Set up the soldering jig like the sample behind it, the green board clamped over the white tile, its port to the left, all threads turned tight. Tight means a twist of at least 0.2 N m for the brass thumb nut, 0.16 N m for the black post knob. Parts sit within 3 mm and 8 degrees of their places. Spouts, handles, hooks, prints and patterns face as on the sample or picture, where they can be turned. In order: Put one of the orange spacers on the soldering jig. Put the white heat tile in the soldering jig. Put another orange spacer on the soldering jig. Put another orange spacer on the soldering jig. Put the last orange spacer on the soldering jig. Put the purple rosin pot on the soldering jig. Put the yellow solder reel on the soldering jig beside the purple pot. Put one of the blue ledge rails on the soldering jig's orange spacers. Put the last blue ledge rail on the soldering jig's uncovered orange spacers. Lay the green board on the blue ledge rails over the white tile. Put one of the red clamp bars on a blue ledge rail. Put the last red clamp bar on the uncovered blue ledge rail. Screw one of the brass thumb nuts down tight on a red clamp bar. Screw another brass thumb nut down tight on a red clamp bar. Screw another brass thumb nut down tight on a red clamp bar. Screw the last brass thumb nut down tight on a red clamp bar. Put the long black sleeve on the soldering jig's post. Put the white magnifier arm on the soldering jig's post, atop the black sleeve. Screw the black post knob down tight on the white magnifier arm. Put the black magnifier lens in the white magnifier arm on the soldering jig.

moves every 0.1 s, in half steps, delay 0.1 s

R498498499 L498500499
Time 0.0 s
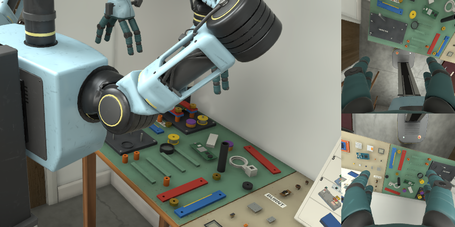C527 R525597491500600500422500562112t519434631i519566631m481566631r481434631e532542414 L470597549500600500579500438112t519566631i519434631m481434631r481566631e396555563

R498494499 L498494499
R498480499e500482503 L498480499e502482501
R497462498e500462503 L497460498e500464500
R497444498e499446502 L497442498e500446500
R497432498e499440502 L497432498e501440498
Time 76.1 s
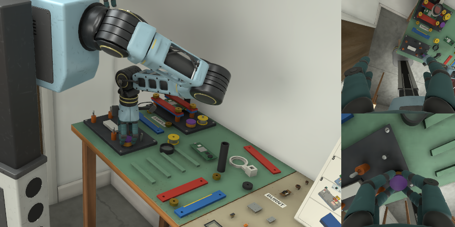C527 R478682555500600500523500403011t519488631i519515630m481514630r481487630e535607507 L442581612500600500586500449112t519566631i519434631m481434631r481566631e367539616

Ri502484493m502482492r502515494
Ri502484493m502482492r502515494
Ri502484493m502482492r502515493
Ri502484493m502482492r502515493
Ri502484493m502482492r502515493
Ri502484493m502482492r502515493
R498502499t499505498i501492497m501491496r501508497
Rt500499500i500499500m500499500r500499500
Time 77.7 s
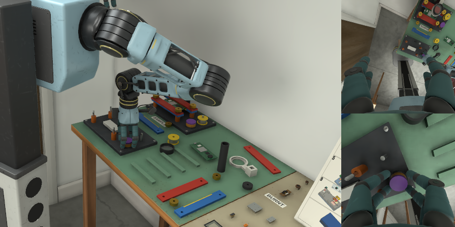C527 R478683555500600500523500403031t519477630i519524630m481523631r481477631e534608507 L442581612500600500586500449112t519566631i519434631m481434631r481566631e367539616

hold
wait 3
R498480499t500498500i500503500m500502501r500498501
R501458498500498500500
R510432503500490500500m500502500
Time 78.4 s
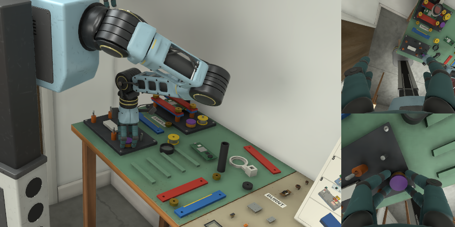C527 R478683555500600500523500403029t519477631i519522631m481523631r481477631e534607507 L442581612500600500586500449112t519566631i519434631m481434631r481566631e367539616

R525418510500480500500i500501500r500499500
R557422522500466500500
R585438534498456499500
R615464545498446499500
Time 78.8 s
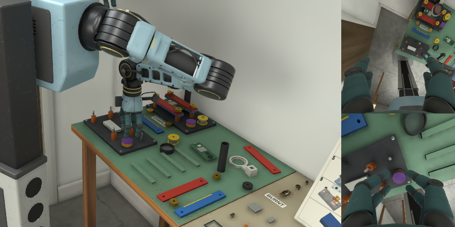C527 R482671557500600501532501405033t519476631i519525631m481525631r481476631e537602506 L442581612500600500586500449112t519566631i519434631m481434631r481566631e367539616

R630488552500440500500
R636510554500438500500e513462487
R630526552500442500500
R611538544501452498500
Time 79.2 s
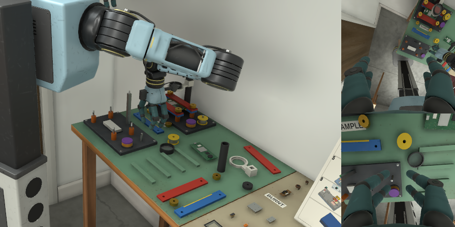C527 R501668564499600500559500419033t519476631i519525631m481525631r481476631e541594502 L442581612500600500586500449112t519566631i519434631m481434631r481566631e367539616

R588546534501462498500
R555548521501476498500
R528546510501486498500
R509532502
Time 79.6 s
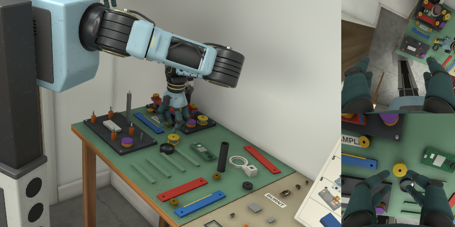C527 R517675571499600499576500435033t519476631i519525631m481525631r481476631e541593503 L443581612500600500586500449112t519566631i519434631m481434631r481566631e367539616

hold
hold
hold
hold
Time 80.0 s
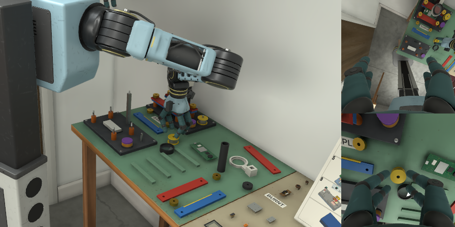C527 R518679571500600500578500437033t519476631i519525631m481525631r481476631e540595504 L442581612500600500586500449112t519566631i519434631m481434631r481566631e367539616

R498506499
R498514499
R497524498
R497528498
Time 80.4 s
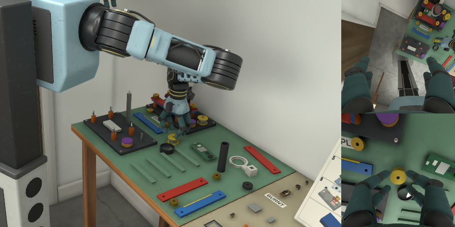C527 R518680571500600500578500437033t519476631i519525631m481525631r481476631e540595504 L442581612500600500586500449112t519566631i519434631m481434631r481566631e367539616

R498526499
R498522499
R498516499
R498512499
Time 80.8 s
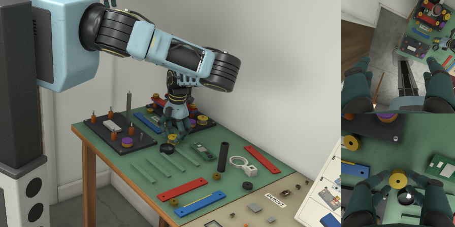C527 R518684571500600500578500437033t519476631i519525631m481525631r481476631e539597505 L442581612500600500586500449112t519566631i519434631m481434631r481566631e367539616

hold
hold
hold
Rt500506500i500495500m500495500r500505500
hold
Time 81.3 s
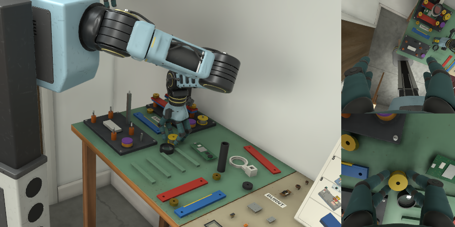C527 R518686571500600500578500437033t519476631i519525631m481525631r481476631e539597505 L442581612500600500586500449112t519566631i519434631m481434631r481566631e367539616

Rt500506500i500495500r500505500
Rt500506500i500495500m500495500r500505500
Rt500506500i500495500m500496500r500505500
Rt500506500i500495500m500496500r500505500
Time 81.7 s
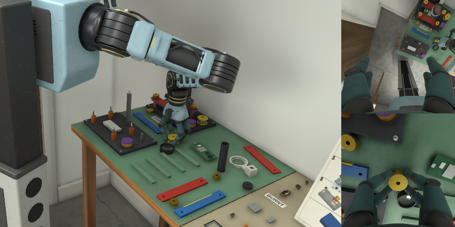C527 R518686571500600500578500437021t519483631i519519631m481520631r481481631e539597505 L442581612500600500586500449112t519566631i519434631m481434631r481566631e367539616

Rt500501499i500499500m500496500r500503500
Rt500503499i500496499r500504499
Rt500508497i500488496m500490497r500511496
Rt500512495i500481492m500484493r500517492
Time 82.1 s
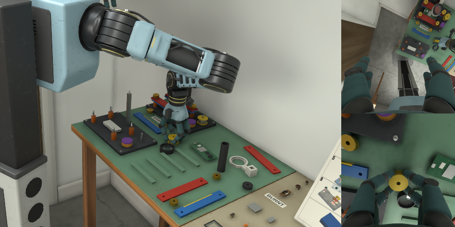C527 R518686571500600500578500437016t519486631i519518632m481517631r481483632e539597505 L442581612500600500586500449112t519566631i519434631m481434631r481566631e367539616

Rt500509496i500485494m500487494r500514494
Rt499507497m500489495
Rt499506498i500490496r500509497
hold
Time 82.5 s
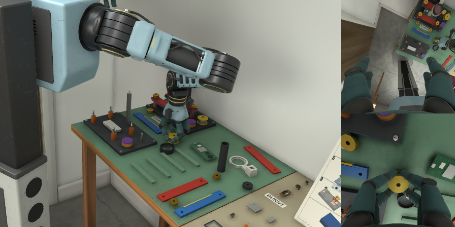C527 R518686571500600500578500437005t519491629i519512630m481512629r481489629e539597505 L442581612500600500586500449112t519566631i519434631m481434631r481566631e367539616

hold
R498482499
R492464497
R473444492500502500500
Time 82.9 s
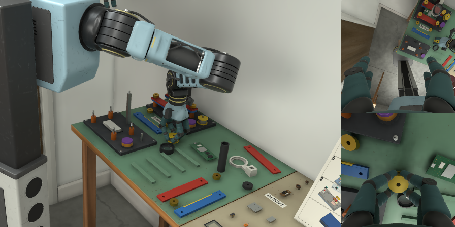C527 R518685571500600500578500437005t519491630i519512630m481512629r481489629e539597505 L442581612500600500586500449112t519566631i519434631m481434631r481566631e367539616

R447434486500504500500
R418428478500508500500t499507497i500488495m500488495r500511495
R394426473500510500500t499508496i500486494m500486494r500513494
R388438470500512500500t499510496i500484493m500485493r500515493
